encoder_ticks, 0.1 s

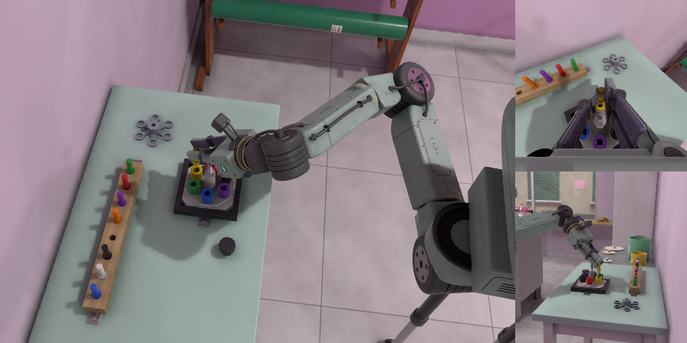R joints 76 101 -66 129 63 -92 -103, 732 -137 114, 70 -34 -62, -43 -90 1, 11. Torso joints 544. Base. Camera 558 535 1054, 4 -57 -82, -98 -17 7
2909,3196,1295,3512,2761,1001,875,11,544,0,0,2048

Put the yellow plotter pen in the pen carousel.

2908,3194,1292,3513,2758,1002,877,8,544,0,0,2048
